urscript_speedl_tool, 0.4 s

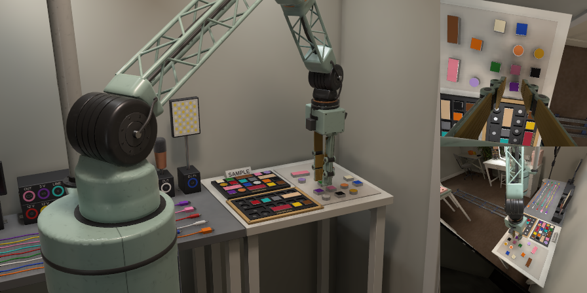R 312 733 1828, -2 100 -1, 36 0 -93, 40. Base. Camera 795, -1 32 95, 100 4 0

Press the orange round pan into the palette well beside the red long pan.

speedl(in_tool([0.160, 0.002, 0.008, 0.00, 0.00, 0.00]), a=5)
rq_move(197)
set_base([0.000, 0.000, 0.000])
